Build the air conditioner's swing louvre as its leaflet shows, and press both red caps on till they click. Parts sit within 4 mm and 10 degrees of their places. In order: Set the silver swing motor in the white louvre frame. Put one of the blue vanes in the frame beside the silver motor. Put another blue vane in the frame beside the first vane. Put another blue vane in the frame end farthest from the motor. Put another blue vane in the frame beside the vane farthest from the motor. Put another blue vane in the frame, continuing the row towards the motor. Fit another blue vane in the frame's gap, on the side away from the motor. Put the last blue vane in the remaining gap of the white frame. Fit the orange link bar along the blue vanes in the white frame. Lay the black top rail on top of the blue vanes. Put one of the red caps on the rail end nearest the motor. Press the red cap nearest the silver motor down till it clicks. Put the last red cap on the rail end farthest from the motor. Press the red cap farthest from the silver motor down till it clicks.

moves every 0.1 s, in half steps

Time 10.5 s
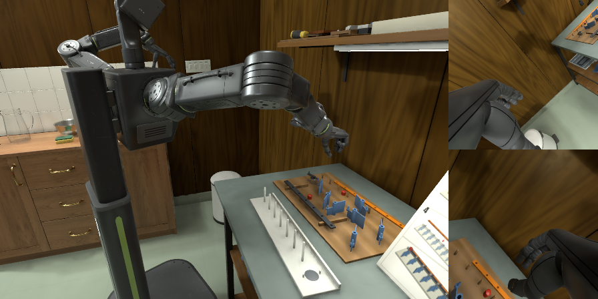C521 R587585446525596515586471542024t513521604i520557605m505557605r491533556l482533551e519518375 L426522573500600499401500484080t513510603i518411604m503410605r489410602l476412586e339502542

R456512483533506482500e415702410
R451538513528504493500e441660455
R459552535515502504500e482600500
R477548549501500511500e509576524
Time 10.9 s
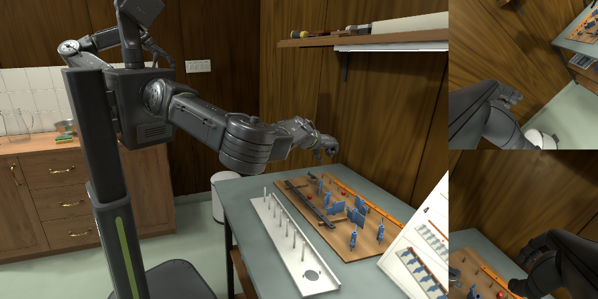C521 R580591448529592527586462535024t513521604i520557605m505557605r491533556l482533551e508545364 L426522573500600500401500484080t513510603i518411604m503410605r489410602l476412586e339502542

R493540554490496516500e524574542
R500536555485494519500
R505538562479492521500
R508546576471490527500
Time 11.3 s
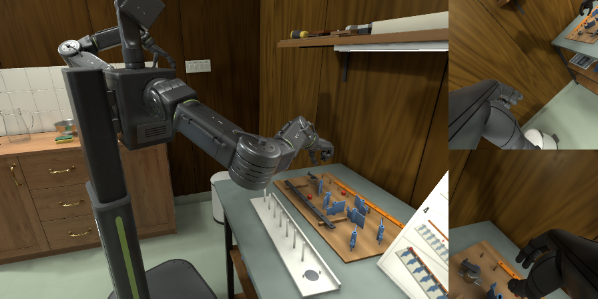C521 R581598457518597519588476541024t513521604i520557605m505557605r491533556l482533551e513558372 L426522573500600500401500484080t513510603i518411604m503410605r489410602l476412586e339502542

R509552587468490531500
R509552587467490529500e554556621
R506548568475492521500e540534596
R501546539484494512500
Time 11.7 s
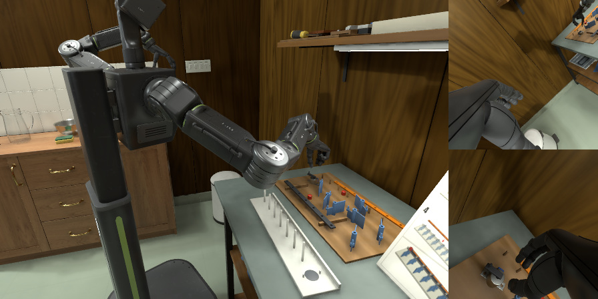C521 R582607470502600502588498548024t513521604i520557605m505557605r491533556l482533551e521569391 L426523573500600499401500484080t513510603i518411604m503410605r489410602l476412586e339502542

R499536516
hold
R497508499
R499502498
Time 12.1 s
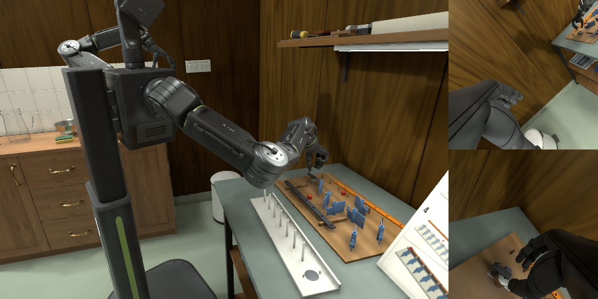C521 R582611471500600500587500549024t513521604i520557605m505557605r491533556l482533551e522571395 L426522573500600500401500484080t513510603i518411604m503410605r489410602l476412586e339502542

hold
hold
R500508504
R500520509500498500500
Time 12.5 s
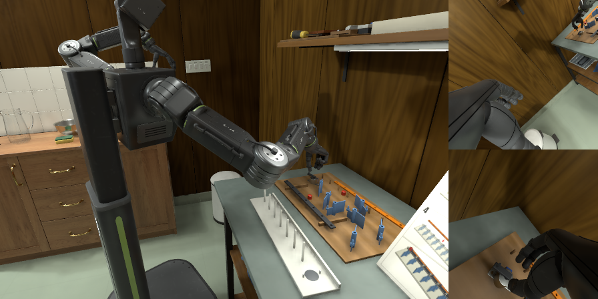C521 R582612471500600500587500549024t513521604i520557605m505557605r491533556l482533551e522571395 L426522573500600499401500484080t513510603i518411604m503410605r489410602l476412586e339502542

R501532511
R501536506
R499534503
R498528501
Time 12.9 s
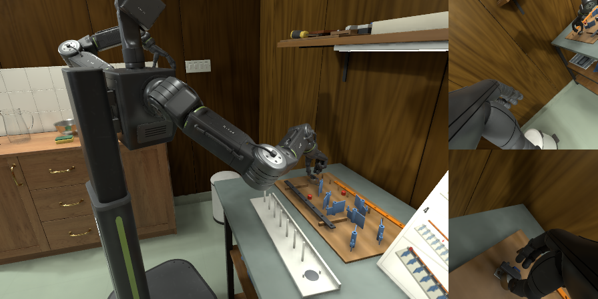C521 R582618472500600500587500549024t513521604i520557605m505557605r491533556l482533551e521573397 L426522573500600499401500484080t513510603i518411604m503410605r489410602l476412586e339502542

R497520499
R499512498
R499506498
hold
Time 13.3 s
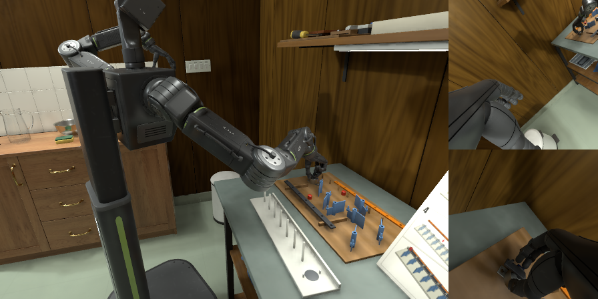C521 R582620472500600500587500549024t513521604i520557605m505557605r491533556l482533551e521574397 L426522573500600499401500484080t513510603i518411604m503410605r489410602l476412586e339502542

hold
hold
Rt500504500i500497500m500497500
Rt500506500i500495500m500495500
Ri500495500m500495500
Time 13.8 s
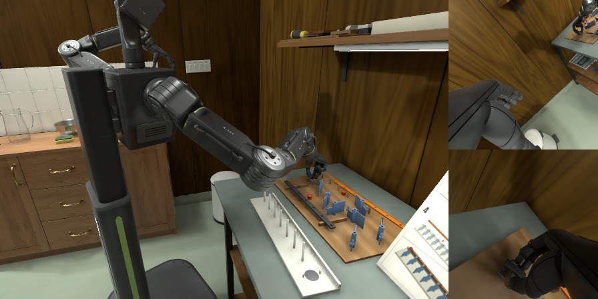C521 R582620472500600500587500549016t513525605i520554605m505554605r491533556l482533551e521574397 L426522573500600499401500484080t513510603i518411604m503410605r489410602l476412586e339502542

Rt500505500i500495500m500495500
Rt500499500i500495500m500499500
Rt500499500i500495500
Ri500494500
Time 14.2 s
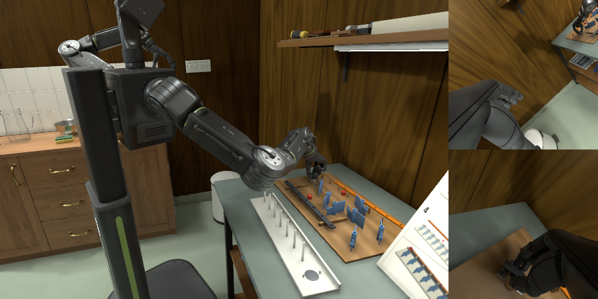C521 R582620472500600500587500549013t513526605i520549606m505553606r491533556l482533551e521574397 L426522573500600499401500484080t513510603i518411604m503410605r489410602l476412586e339502542

Ri500494500
Rt500502500m500499500
Rt500507498i499498498m500497499r500501499l501500499
R499498498t501510498i499497498m500496499r500500497l501500498
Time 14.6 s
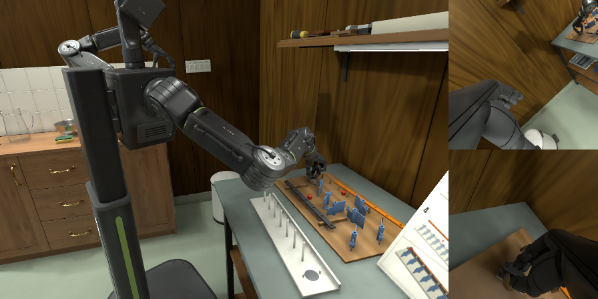C521 R582620472500600500587500549009t512527604i520545606m505551605r491534555l482533550e521574397 L426522573500600499401500484080t513510603i518411604m503410605r489410602l476412586e339502542

R499492498
R499482498i499494498m500497499l501500498
R500466500m500497499r500500498l501500498
R497452499r500500498
